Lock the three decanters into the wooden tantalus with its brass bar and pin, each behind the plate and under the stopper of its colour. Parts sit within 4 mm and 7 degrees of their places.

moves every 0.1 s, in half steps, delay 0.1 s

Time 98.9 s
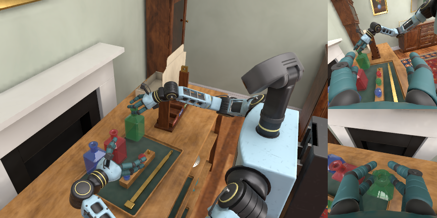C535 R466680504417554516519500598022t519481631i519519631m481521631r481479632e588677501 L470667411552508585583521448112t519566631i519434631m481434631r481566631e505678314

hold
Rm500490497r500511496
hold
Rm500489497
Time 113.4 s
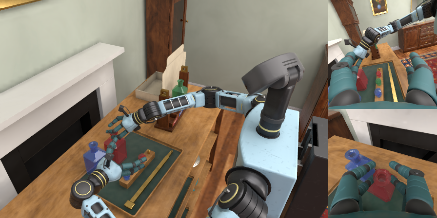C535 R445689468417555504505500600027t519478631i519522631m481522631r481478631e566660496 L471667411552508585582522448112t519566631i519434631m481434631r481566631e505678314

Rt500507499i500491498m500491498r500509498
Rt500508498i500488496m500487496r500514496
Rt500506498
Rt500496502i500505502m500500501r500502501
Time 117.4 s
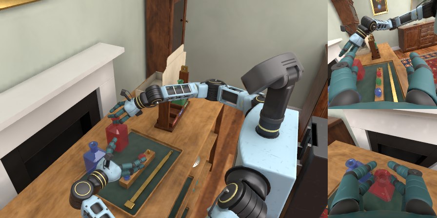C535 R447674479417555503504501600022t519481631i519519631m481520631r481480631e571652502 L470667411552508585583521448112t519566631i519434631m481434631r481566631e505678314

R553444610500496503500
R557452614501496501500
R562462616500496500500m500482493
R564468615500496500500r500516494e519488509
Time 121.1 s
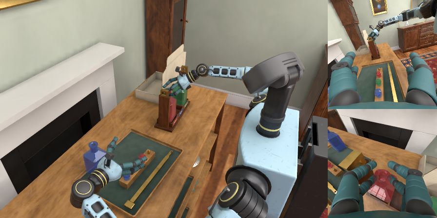C535 R508679542416555497497501600022t519481631i519519631m481519631r481480632e631642510 L471667412552508585582522448112t519566631i519434631m481434631r481566631e505678314

hold
hold
hold
hold
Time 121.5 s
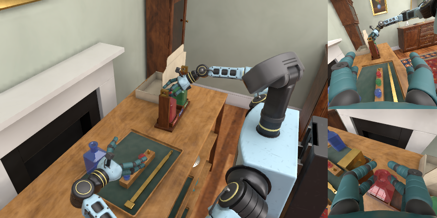C535 R509680542417555497497501600022t519481631i519519631m481519631r481480631e631642510 L471667411552508585582522448112t519566631i519434631m481434631r481566631e505678314

R510504498
R511512497
R511520497r500520491
R511522497m500479492
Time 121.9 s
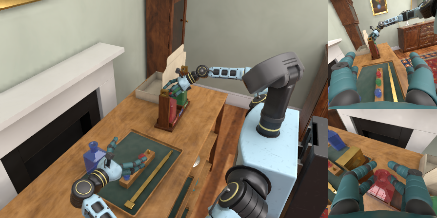C535 R509681542417555497497501600022t519481631i519519631m481519631r481480631e631642510 L471667411552508585582522448112t519566631i519434631m481434631r481566631e505678314

R513524495
R513522495t500494500i500506500m500485494r500514493
R511514497t500487500i500513500m500494496r500506495
Rm500496496r500504495
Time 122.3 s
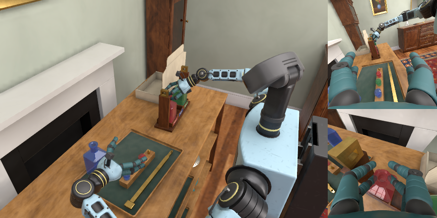C535 R509685542416555497497501600027t519478631i519521631m481519631r481480631e631643510 L471667412552508585582522448112t519566631i519434631m481434631r481566631e505678314

Rm500499497r500502497
Rm500501498r500500498
Rm500503499r500499499
Rm500504500r500497500
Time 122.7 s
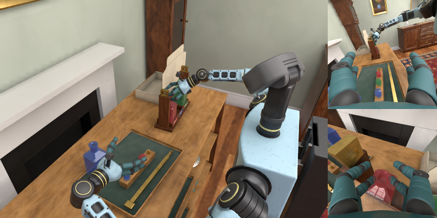C535 R510686542417555497497501600047t519468631i519531631m481521629r481478628e631643510 L471667411552508585582522448112t519566631i519434631m481434631r481566631e505678314

Rm500506501r500495501
Rm500508502r500494501
Rm500508502r500493502
Rm500506502r500494502
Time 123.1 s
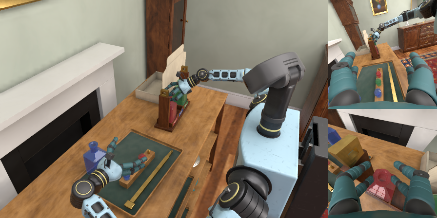C535 R510686542417555497497501600048t519468631i519532631m481528630r481473629e631643510 L471667411552508585582522448112t519566631i519434631m481434631r481566631e505678314

hold
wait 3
R507500496
hold
hold
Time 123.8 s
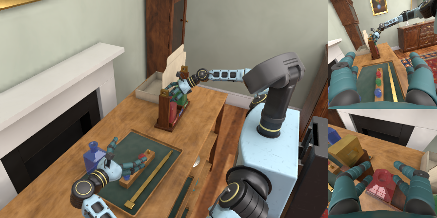C535 R510686542417555497497501600048t519468631i519532631m481532631r481469631e631643510 L471667411552508585582522448112t519566631i519434631m481434631r481566631e505678314

hold
R506492497 L500488489499496501500
R506480497 L497470480496490502500
R507452498 L491440469492482500500
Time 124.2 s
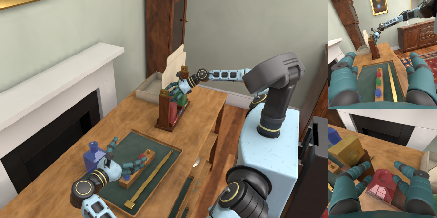C535 R510685542417555497497501600048t519468631i519532631m481532631r481469631e631643510 L471666411551508585583521448112t519566631i519434631m481434631r481566631e505678314

R507424498 L487414455487474499500
R506392497 L484398447484466499500
R501376496t500499500i500501500m500501500r500498500 L484398441482462499500
R483376492 L483410440482462499500
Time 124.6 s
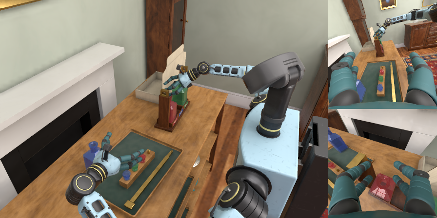C535 R510673541417555497497501600048t519468631i519532631m481532631r481468631e632641510 L468653405539516591589518459112t519566631i519434631m481434631r481566631e505672307

R457390487 L484426438480460498500
R424426475500502503500e365540527 L485444440480460498500
R397460466e348538522 L487462438480458498500e509450467
R381490451502504504500 L491474437480458498500e514448464
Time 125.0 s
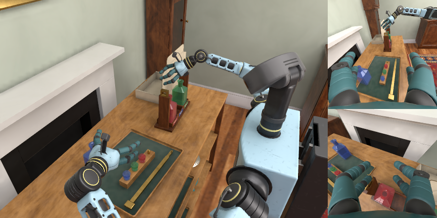C535 R501657539417555497497501600049t519467631i519532631m481533631r481467631e625643512 L464641397519527594597513477112t519566631i519434631m481434631r481566631e508662296

R376506439 L492484435479458496500e516448468
R379512425 L495494435479460496500e518450473
R383508415 L497500434480460495500e522458477
R387502404500502503500 L499506434479460494500e518462481
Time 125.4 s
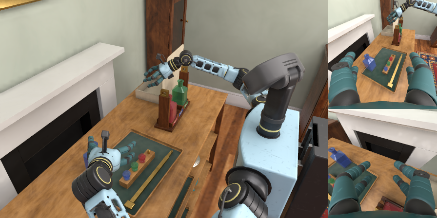C535 R481657531416555498498501600049t519467631i519533631m481533631r481467631e608647514 L462639389498539592600509498112t519566631i519434631m481434631r481566631e516649285

R391498394 L501512432480460492500
R396494386502502504500 L506522429481460491500
R401492380502500504500 L510532428481460491500
R408496376 L519546424484464488500
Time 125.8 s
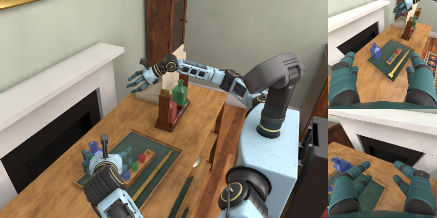C535 R462657515416554499499501600049t519467631i519533631m481533631r481467631e590647511 L460641380480550584598505520112t519566631i519434631m481434631r481566631e527635278

R414502370 L523556423485466486500
R421510368 L523556431490474488500
R428518364 L521546446493482490500
R436528360 L516532466494490495500
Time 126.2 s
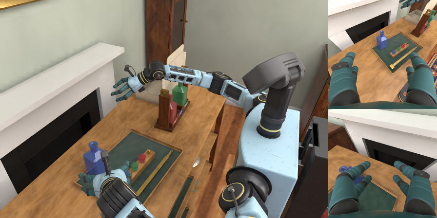C535 R447657496416553499500501600049t519467631i519533631m481533631r481467631e575646505 L461649369468557576592500539112t519566631i519434631m481434631r481566631e541625274

R445536357
R456544357501500501500
R463552355
R469558355
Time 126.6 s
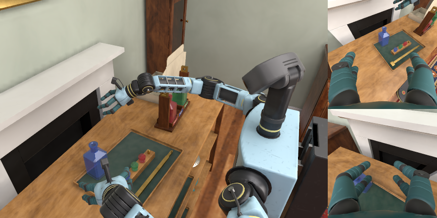C535 R436662476415553501501500600049t519467631i519533631m481533631r481467631e562647496 L461652366467559574591498542112t519566631i519434631m481434631r481566631e545623274

R473562357
R479568362501498501500
R483570372
R493562397
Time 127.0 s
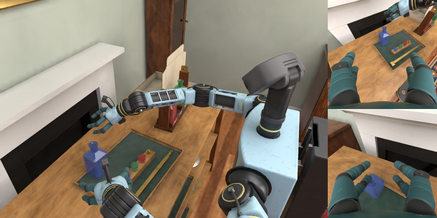C535 R430672455415553502502500600049t519467631i519533631m481533631r481467631e553650485 L461652366467559573591498542112t519566631i519434631m481434631r481566631e545623274

R500548424
R508530450
hold
hold
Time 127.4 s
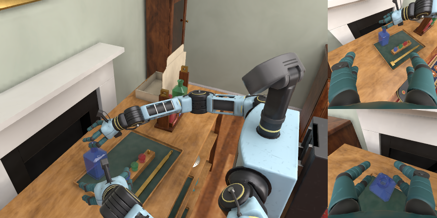C535 R427680446415553503503499600049t519467631i519533631m481533631r481467631e548654477 L461652366467559573591498542112t519566631i519434631m481434631r481566631e545623274

hold
hold
R514514480499494501500t500501500i500499500m500499500r500501500
R512530481t500504499i500493499m500493499r500506499
R514544483497494500500t500501500i500499500m500499500r500500501
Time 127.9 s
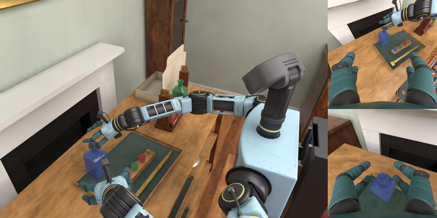C535 R427681446415553503503499600049t519467631i519532631m481533631r481467631e548654476 L461652366467559573591498542112t519566631i519434631m481434631r481566631e545623274

R515544481r500501500
R515532478
Rm500501500
hold
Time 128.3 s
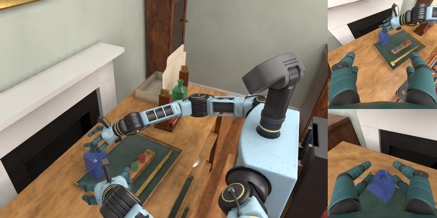C535 R427688447415553502503500600046t519468631i519531631m481531631r481469631e549657475 L461652366467559573591498542112t519566631i519434631m481434631r481566631e545623274

Rt500506500i500494500m500494500r500505500
R518494475t500512500i500488500m500488500r500511500
Rt500512500r500511500
Rt500503499i500494499m500494499r500506499
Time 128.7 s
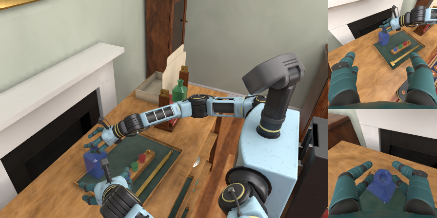C535 R427689447415553503503500600037t519473631i519527631m481527631r481473631e549658475 L461652366467559573591498542112t519566631i519434631m481434631r481566631e545623274

Rt500503500i500497500m500496500r500503500
Rt500502500i500497499m500496499r500503500
Rt500506499i500492498m500490497r500508498
R516494474t500508497i500487496m500485495r500513496
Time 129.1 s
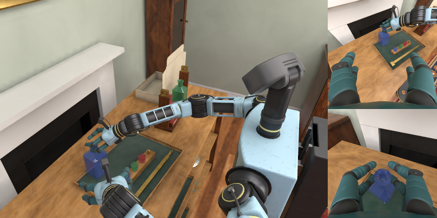C535 R427689447415553503503500600022t519481631i519519631m481522631r481479631e549658475 L461652366467559573591498542112t519566631i519434631m481434631r481566631e545623274

Rm500486495
Rt500497501i500505502m500498500r500501500
R516490474
R516476474
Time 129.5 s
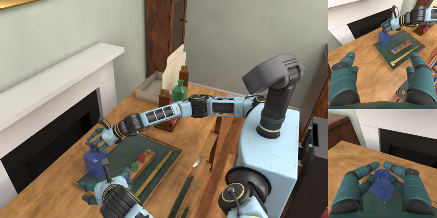C535 R427689447415553503503500600011t519485629i519512629m481521631r481479631e549658475 L461652366467559574591498542112t519566631i519434631m481434631r481566631e545623274

R515458475499494501500t500498501m500497500r500502500
R515444475m500496500r500503501
R518438478m500495499r500504500
R520452475m500494499r500505499
